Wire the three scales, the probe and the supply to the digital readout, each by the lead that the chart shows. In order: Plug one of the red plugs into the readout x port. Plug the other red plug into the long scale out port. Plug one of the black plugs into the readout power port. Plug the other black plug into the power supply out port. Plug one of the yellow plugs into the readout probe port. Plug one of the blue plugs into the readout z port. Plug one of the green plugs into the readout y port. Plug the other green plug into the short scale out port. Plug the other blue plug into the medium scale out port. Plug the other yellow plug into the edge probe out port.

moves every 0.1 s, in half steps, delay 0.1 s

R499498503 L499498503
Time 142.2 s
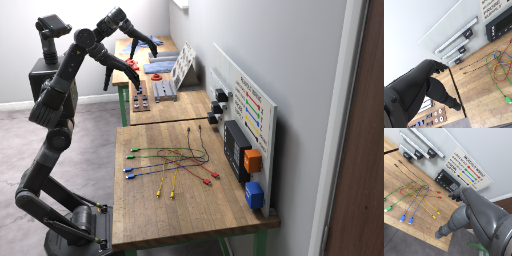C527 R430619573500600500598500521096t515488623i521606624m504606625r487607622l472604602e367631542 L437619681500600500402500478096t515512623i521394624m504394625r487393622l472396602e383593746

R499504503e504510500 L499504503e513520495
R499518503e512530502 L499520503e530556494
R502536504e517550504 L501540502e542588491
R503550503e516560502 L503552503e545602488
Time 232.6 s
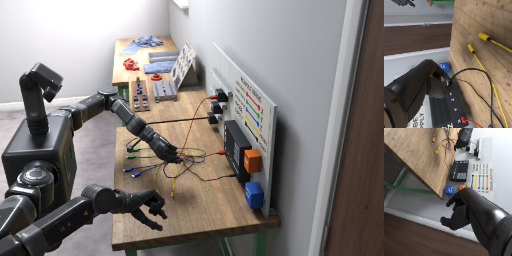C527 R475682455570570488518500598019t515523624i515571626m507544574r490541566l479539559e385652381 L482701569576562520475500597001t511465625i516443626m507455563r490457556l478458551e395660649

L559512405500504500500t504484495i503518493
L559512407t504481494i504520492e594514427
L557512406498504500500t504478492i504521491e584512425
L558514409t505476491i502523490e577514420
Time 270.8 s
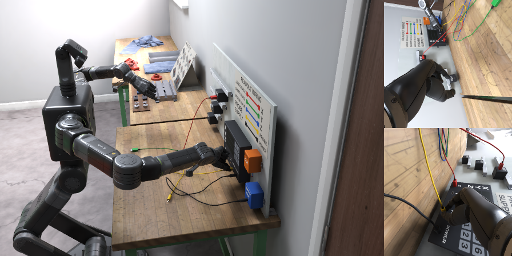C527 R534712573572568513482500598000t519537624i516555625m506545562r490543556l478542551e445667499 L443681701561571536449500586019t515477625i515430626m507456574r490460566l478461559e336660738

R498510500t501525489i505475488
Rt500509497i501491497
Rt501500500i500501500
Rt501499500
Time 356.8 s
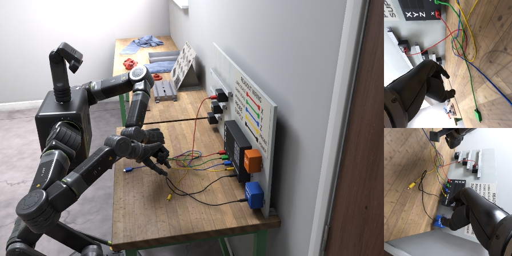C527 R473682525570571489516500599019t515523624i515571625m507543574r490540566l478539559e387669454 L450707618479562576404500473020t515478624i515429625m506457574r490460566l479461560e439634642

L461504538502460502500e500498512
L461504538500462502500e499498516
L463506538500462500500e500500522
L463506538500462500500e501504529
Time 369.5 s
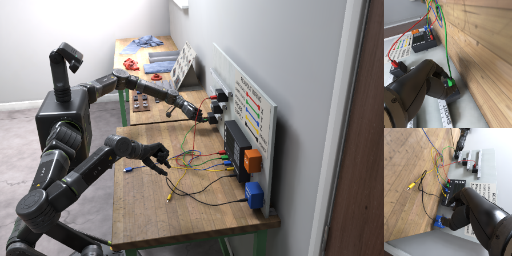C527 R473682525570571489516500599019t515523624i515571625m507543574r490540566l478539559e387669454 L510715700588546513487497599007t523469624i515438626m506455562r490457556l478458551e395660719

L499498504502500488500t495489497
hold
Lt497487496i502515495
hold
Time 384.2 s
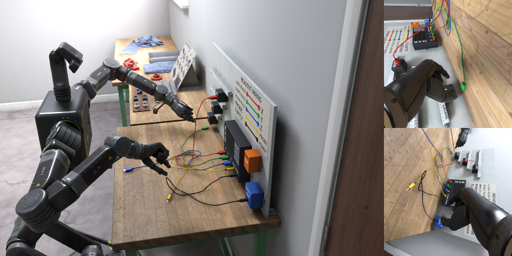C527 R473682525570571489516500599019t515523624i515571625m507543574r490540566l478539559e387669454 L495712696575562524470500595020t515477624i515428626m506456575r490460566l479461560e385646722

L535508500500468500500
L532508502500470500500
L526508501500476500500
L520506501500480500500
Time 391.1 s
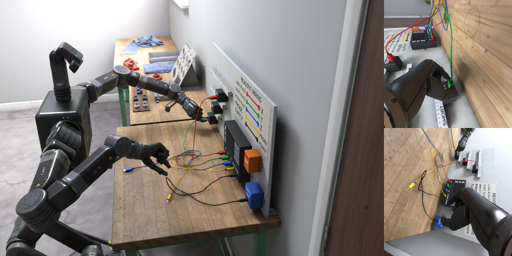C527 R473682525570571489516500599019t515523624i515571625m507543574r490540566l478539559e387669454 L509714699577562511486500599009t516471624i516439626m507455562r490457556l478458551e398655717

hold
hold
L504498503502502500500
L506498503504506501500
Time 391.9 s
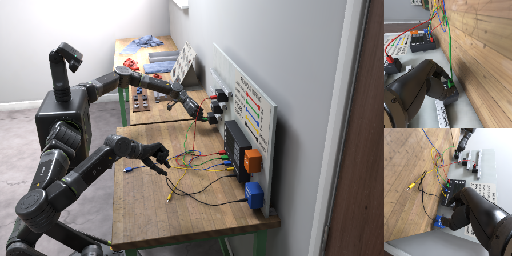C527 R473682525570571489516500599019t515523624i515571625m507543574r490540566l478539559e387669454 L510714700577563508492497600009t517471624i516439625m507455562r490457556l478458551e401656716

Lt500478493i503521492
Lt500476491i503523490
hold
L506500501t500477492
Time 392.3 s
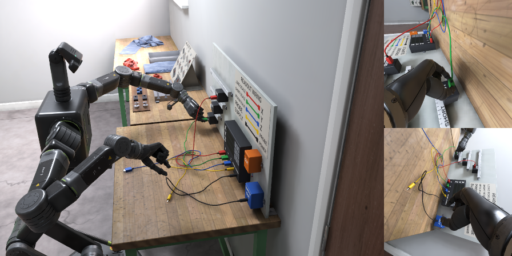C527 R473682525570571489516500599019t515523624i515571625m507543574r490540566l478539559e387669454 L510714700577563508493496600008t517470624i520439626m507455562r490457556l478458551e401655715

L506500499498498500500t501473490i500528487
L506500499494492499500t501472489i500528486
L508500499496492499500
L508500503502496498500i504528487
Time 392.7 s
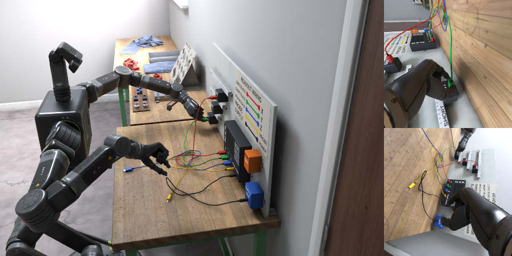C527 R473682525570571489516500599019t515523624i515571625m507543574r490540566l478539559e387669454 L510714700577563509490499599008t517470624i516440625m507455562r490457556l478458551e401656716

L510500504500498498500
L510500502494498499500
L512500502494500499500
L511500504502502500500
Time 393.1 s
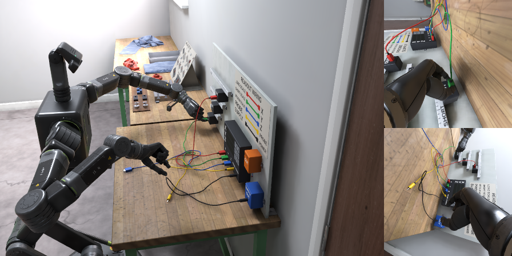C527 R473682525570571489516500599019t515523624i515571625m507543574r490540566l478539559e387669454 L510714700577563509489500599008t518470624i516440625m507455562r490457556l478458551e400656716

L511500504506502499500
L513500504504504499500
hold
Lt499472489
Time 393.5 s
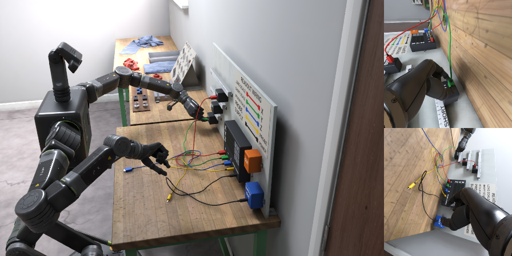C527 R473682525570571489516500599019t515523624i515571625m507543574r490540566l478539559e387669454 L510714700577563508492498600007t518470624i516440625m507455562r490457556l478458551e401656715

L513500504
hold
hold
L510500502500498500500t498474490i505526488
L506500501500496498500t498478492i504523490
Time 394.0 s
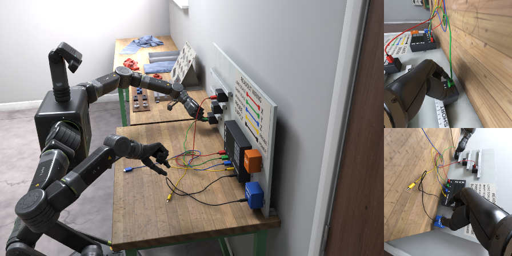C527 R473682525570571489516500599019t515523624i515571625m507543574r490540566l478539559e387669454 L510714700577563508492498600007t518470624i516440625m507455562r490457556l478458551e402656715

L504500501499494494500t498480493i504521492
L502502500500494490500t497482494i501519493
L500504500500496486500t497483495i498517493
L502502500503498480500t498484495i500517494
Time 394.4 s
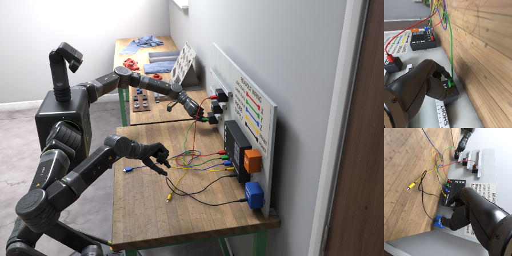C527 R473682525570571489516500599019t515523624i515571625m507543574r490540566l478539559e387669454 L510714700579560510488498599008t517470624i518439625m507455562r490457556l478458551e399657717

L502500502504500478500i503516494
L502500502504500478500t500485496
L504500503502500486500i503515495
Li502515495
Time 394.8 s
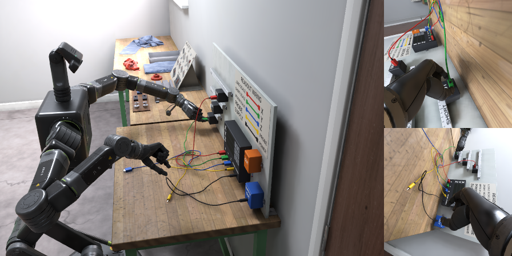C527 R473682525570571489516500599019t515523624i515571625m507543574r490540566l478539559e387669454 L510714700586549512488498599008t515471624i516439625m507455562r490457556l478458551e395662719

hold
hold
L508498501494498497500t500476492i503523490m500500501r500500501l500500501
L510498502489496496500t503465484i506534482
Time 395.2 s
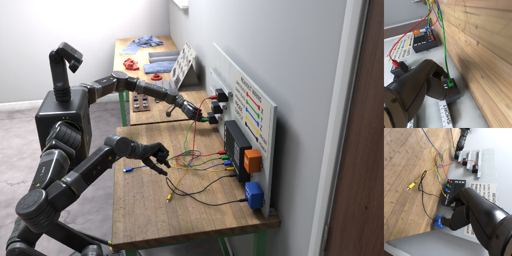C527 R473682525570571489516500599019t515523624i515571625m507543574r490540566l478539559e387669454 L510714700588547512488498599008t515471624i516439625m507455562r490457556l478458551e394663719

L511498504t503464483i506535481
L513498504r500500499
L513498504500500500500t503465484
Li506535481
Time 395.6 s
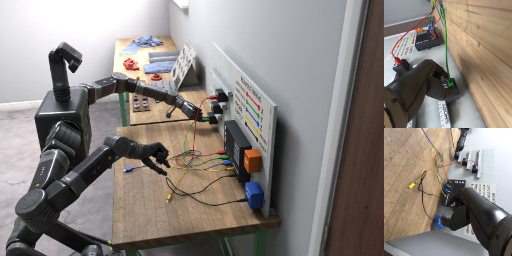C527 R473682525570571489516500599019t515523624i515571625m507543574r490540566l478539559e387669454 L510714700588547510487503599007t516469624i517440625m507455563r490457556l478458551e394665719

hold
hold
L515498505496500497500
L517498505494500497500
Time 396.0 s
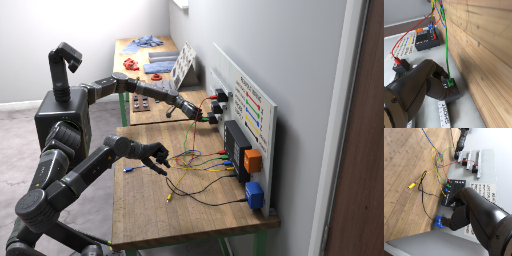C527 R473682525570571489516500599019t515523624i515571625m507543574r490540566l478539559e387669454 L510715700588547510487503599007t516470624i516440625m507455563r490457556l478458551e395665719

L517498505
L519498505
L520498503500492498500
L520498501500486498500t504465483l501500499
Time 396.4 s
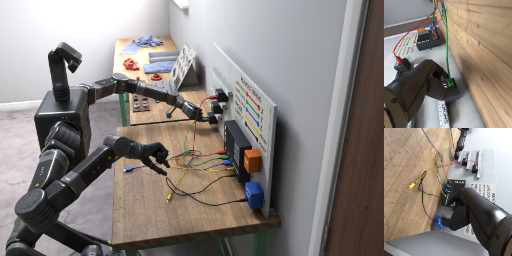C527 R472682525570571489516500599019t515523624i515571625m507543574r490540566l478539559e387669454 L510715700588547509487506599007t516469624i517440625m507455563r490457556l478458551e395666718

L518500503500492498500
L517500507500500500500
L517500509500512500500
L516500511500520498500
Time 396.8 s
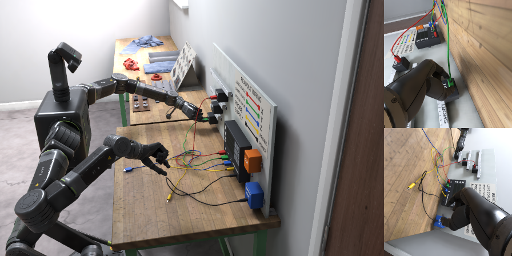C527 R473682525570571489516500599019t515523624i515571625m507543574r490540566l478539559e387669454 L511715700588547511485505599007t516469623i517439625m507455563r490457556l478458551e395666718

L516498511500518498500
L519496509500510498500
L520494503500498500500
L518492501500488498500
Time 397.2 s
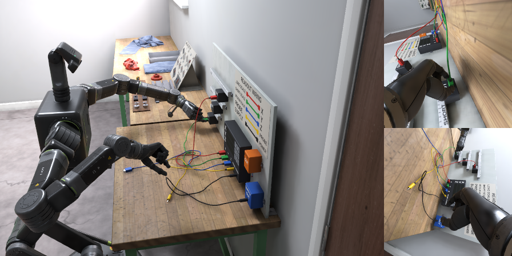C527 R473682525570571489516500599019t515523624i515571625m507543574r490540566l478539559e387669454 L511715700588547502495505600006t517468623i516438625m507455563r490457556l478458551e397667717

L518494501500486498500
L514496500500490498500
L512498502
L511500504
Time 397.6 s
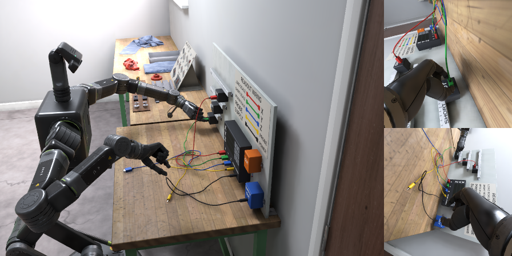C527 R473682525570571489516500599019t515523624i515571625m507543574r490540566l478539559e387669454 L511714700588547508489505599006t517468623i516439625m507455563r490457556l478458551e396666718

hold
hold
L508500501502498500500t502469487i505533483
L502500500504498499500t502471488i505531485
L498500500506496499500t502472489i505530486
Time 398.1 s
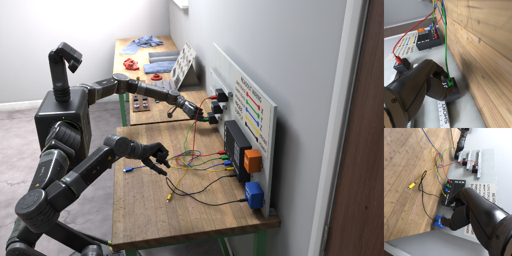C527 R473682525570571489516500599019t515523624i515571625m507543574r490540566l478539559e387669454 L511714700588546508488505599007t517468623i516439625m507455563r490457556l478458551e396666718

L494498499506496501500t502473490i504528488
L494498499506498501500t503474490i505527488
Lt502476492i504524491
Lt503474490i505526489
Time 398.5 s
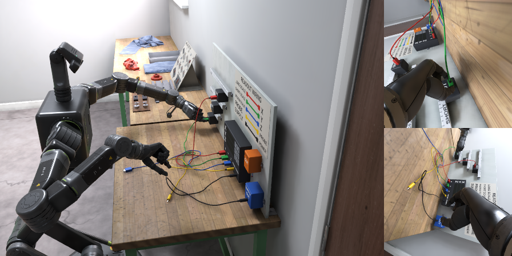C527 R473682525570571488516500599019t515523624i515571625m507543574r490540566l478539559e387669454 L511714700588546512486500599007t516469624i515439625m507455563r490457556l478458551e394664719

hold
L496498499
Li505526489
hold
Lt501487496i502513496
Lt500501500i500501500
Li500499500
Lt500501500i500499500
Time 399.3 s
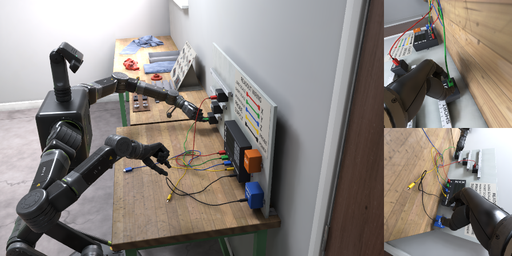C527 R473682525570571489516500599019t515523624i515571625m507543574r490540566l478539559e387669454 L511714700588546512486500599009t516470624i515438626m507455563r490457556l478458551e394664719

Lt500501500i500498500
Lt500502500
Lt500505500i500494499m500502503r500502504l500501503
Lt500503500i500496499m500501503r500501504
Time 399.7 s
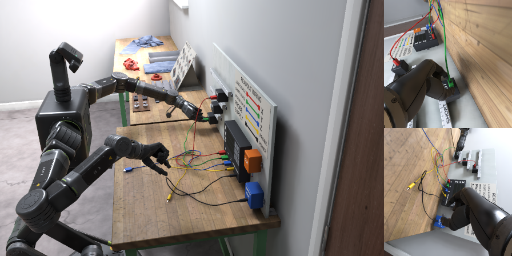C527 R473682525570571489516500599019t515523624i515571625m507543574r490540566l478539559e387669454 L510714700588546512486500599012t516472624i515435626m507455563r490457556l478458551e394664719

Lm500501507r500502507l501502506
Lm500501507l500501503
L488490498500500502500t500501500i500499500m500500503r500500504
L467474494499498504500m500500502r500500502l500500502
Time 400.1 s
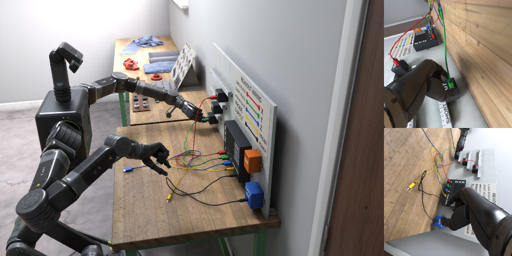C527 R473682525570571489516500599019t515523624i515571625m507543574r490540566l478539559e387669454 L510714700588546512486500599016t516475624i515431625m507457568r490459561l479460555e394664719

L445458490500498510500m500500502r500500502
L427446485498494522500m500500502
L414442483495490528500t500502500i500499500m500500502r500500502l500500502
L406446481496484524500m500499502e422434515
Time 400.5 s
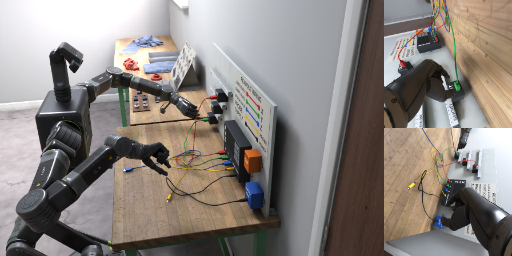C527 R473682525570571489516500599019t515523624i515571625m507543574r490540566l478539559e387669454 L500708698584553514484499599017t515476624i515430625m507457572r490459565l478460558e385655722

L402454481497482518500e408460514
L404456479496482511500l501500501e402490513
L405456477496482510500e401524511
L403456475497482508500e399554507
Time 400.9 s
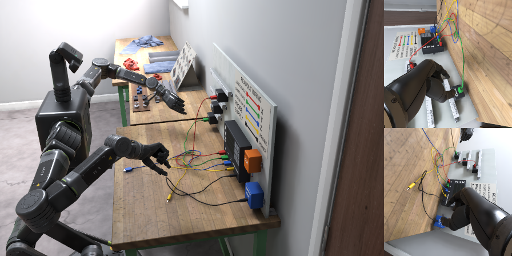C527 R473682525570571489516500599019t515523624i515571625m507543574r490540566l478539559e387669454 L480698694574563521473499596020t515478624i515429625m507456574r490459566l478461559e368646725

L404458479497480508500
L404456481497480508500e414572493
L407458484499480508500e425558489
L415462485499482508500e435540487
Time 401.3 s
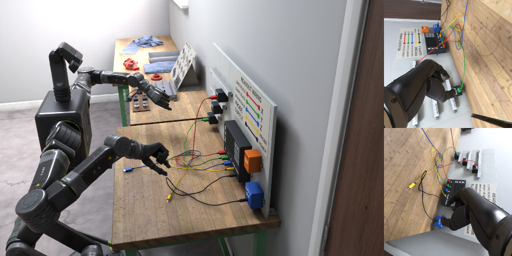C527 R473682525570571489516500599019t515523624i515571625m507543574r490540566l478539559e387669454 L460689689568567529461500592020t515478624i515429625m507456574r490459566l479461560e348659725

L429472488499484508500e449534487
L447476489497488506500
L467482494499492504500
L484494499500496502500
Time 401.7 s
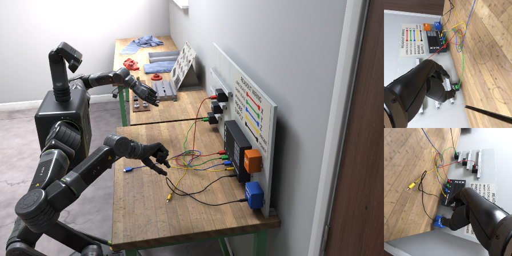C527 R473682525570571489516500599019t515523624i515571625m507543574r490540566l478539559e387669454 L445683686563570535451500587020t515478624i515429625m507456574r490459566l479461560e337667722

hold
L502500500
hold
hold
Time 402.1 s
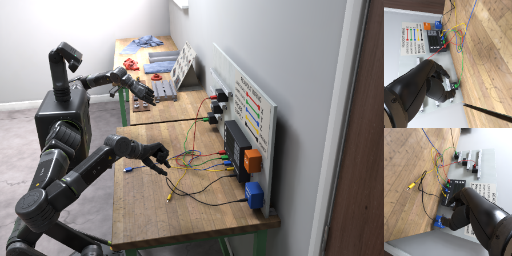C527 R473682525570571489516500599019t515523624i515571625m507543574r490540566l478539559e387669454 L442682686562570536450500586020t515478624i515429625m507456574r490459566l479461560e336668722

B499508500
B496521499
B494534499
B494537499
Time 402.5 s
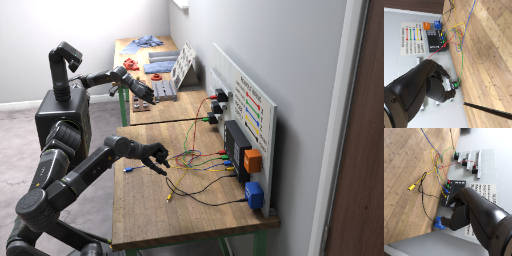C527 R472683528570571489517499599019t515523624i515571625m507543574r490540566l478539559e385669457 L441682689561570536450499586020t515478624i515429625m507456574r490459566l479461560e335668725

B495530500
B498514500
hold
hold
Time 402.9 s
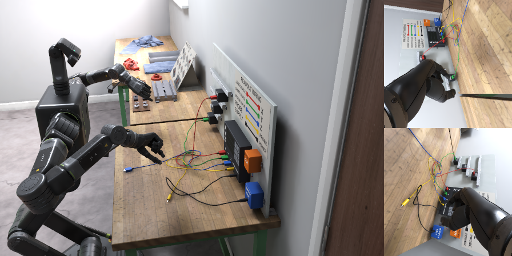C527 R466681542570570488516501599019t515523624i515571625m507543574r490540566l478539559e381669469 L436683703562570535450501586020t515478624i515429625m507456574r490459566l479461560e331668737

hold
hold
hold
hold
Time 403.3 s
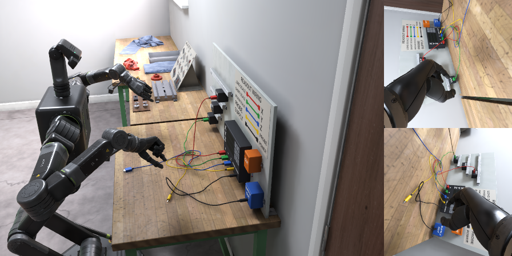C527 R468682538570571489517500599019t515523624i515571625m507543574r490540566l478539559e381669468 L438682699562570536450500586020t515478624i515429625m507456574r490459566l479461560e331668736

hold
hold
hold
hold
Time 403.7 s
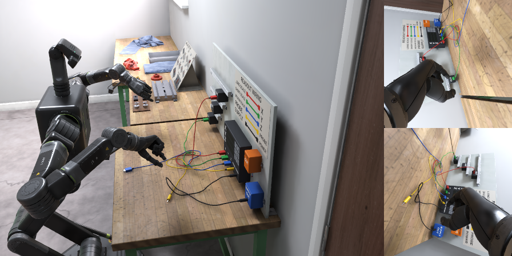C527 R468682539570571488517500599019t515523624i515571625m507543574r490540566l478539559e381669468 L437682700562570536450500586020t515478624i515429625m507456574r490459566l479461560e331668736

hold
R502500502501502504500
R501504504503502509500
R501508506504504515500
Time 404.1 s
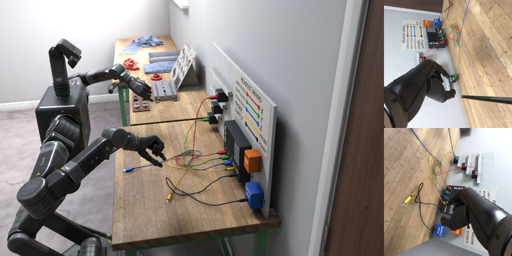C527 R467682539569572488517499598019t515523624i515571625m507543574r490540566l478539559e382669468 L437682700562570536450500586020t515478624i515429625m507456574r490459566l479461560e331668736

R500510510504508521500
R498512512505512527500
R495514515505514531500
R493514517506518538500
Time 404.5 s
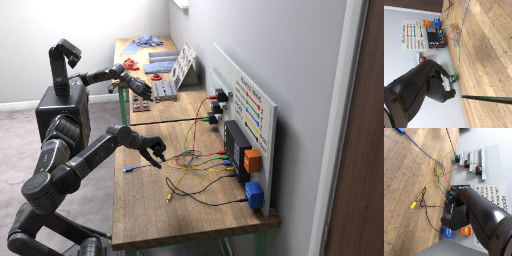C527 R466685541555582487523499597019t515523624i515571625m507543574r490540566l478539559e386664468 L437682700562570536450500586020t515478624i515429625m507456574r490459566l479461560e331668736

R492516521505522541500
R490516523504526545500
R488514524502532549500
R485512528497538552500
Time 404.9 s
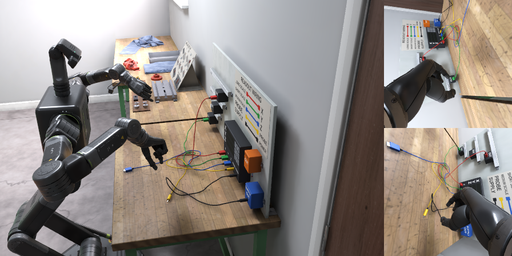C527 R463689545526595483538506592019t515523624i515571625m507543574r490540566l478539559e396654469 L437682700562570536450500586020t515478624i515429625m507456574r490459566l479461560e331668736

R482510531493542552500
R482508535489546551500
R479504539485550550500
R478502543481554550500
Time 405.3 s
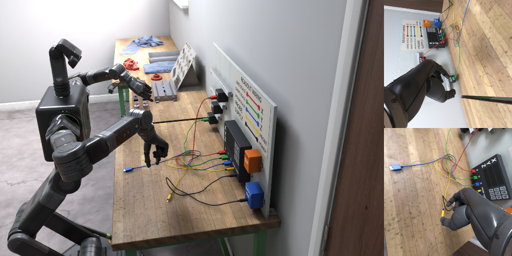C527 R457691551484596476558529576019t515523624i515571625m507543574r490540566l478539559e410642476 L437682700562570536450500586020t515478624i515429625m507456574r490459566l479461560e331668736

R478500545476558545500
R478500547469560539500
R475498550464560534500
R474498554458560529500
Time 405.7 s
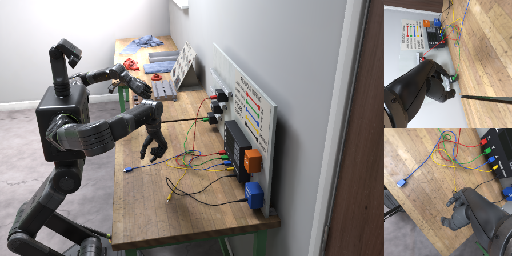C527 R451691559450583474569556546019t515523624i515571625m507543574r490540566l478539559e425630490 L438682700561570536450500586020t515478624i515429625m507456574r490459566l479461560e331668736

R472498556453560524500
R472498558450558518500e559468606
R472500556450556510500e551478606
R470502556447552503500e544484609
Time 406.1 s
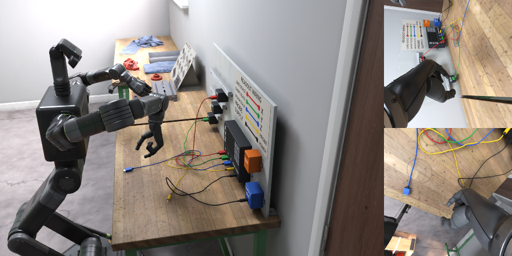C527 R444690573425562477565575489019t515523624i515571625m507543574r490540566l478539559e438621511 L438682700561570536450500586020t515478624i515429625m507456574r490459566l479461560e331668736

R471502552447548499500e536488608
R469502551448542495500e530494607
R467502547449538491500e522498605
R466504545449534487500e517504602
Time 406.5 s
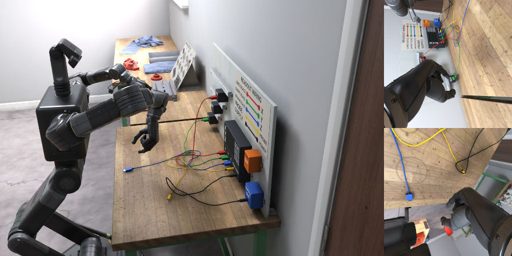C527 R437690584419556481555561443019t515523624i515571625m507543574r490540566l478539559e446618533 L438682701561570536450500586020t515478624i515429625m507456574r490459566l479461560e331668736

R469502539452528486500e510506595
R470502535456524484500e505508588
R472502532460520483500e500508579
R473500528465516482500e498508573
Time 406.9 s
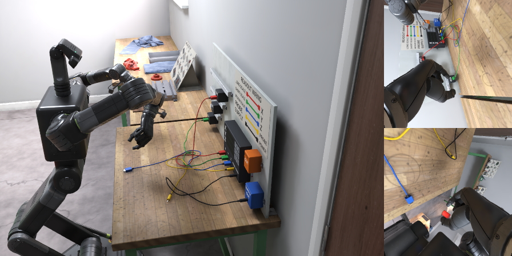C527 R431691592421557478547532417019t515523624i515571625m507543574r490540566l478539559e448619552 L438682701561570536450500586020t515478624i515429625m507456574r490459566l479461560e331668736

R476500524468512484500e497510562
R479502519474508487500e497512552
R483502515480506488500e495508542
R486500510485504491500e495506532
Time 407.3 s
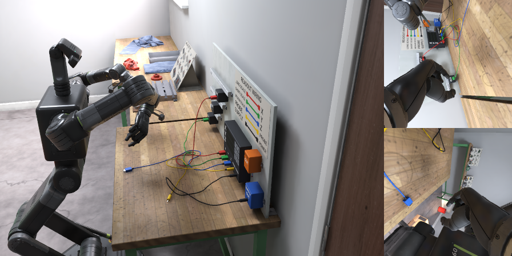C527 R426691597426560471542508410019t515523624i515571625m507543574r490540566l478539559e447621565 L438682701562570536450500586020t515478624i515429625m507456574r490459566l479461560e331668736

R491498507489504494500e496504522
R496498501494502497500
hold
R500500498
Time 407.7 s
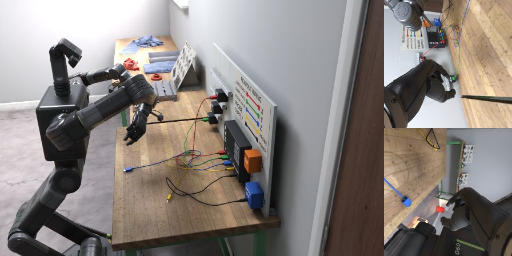C527 R424691598428561468540500409019t515523624i515571625m507543574r490540566l478539559e446622570 L438682701562570536450500586020t515478624i515429625m507456574r490459566l479461560e331668736

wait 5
R499498496
hold
R499498496
hold
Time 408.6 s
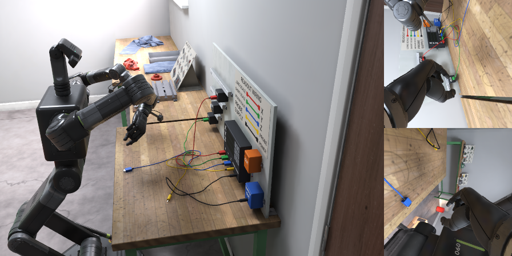C527 R424691598428561468540500409019t515523624i515571625m507543574r490540566l478539559e447621570 L438682701562570536450500586020t515478624i515429625m507456574r490459566l479461560e331668736

hold
R500526498e514532502
R500554498e529566495
R500574498500500500500e533586498
R502576498e524578502
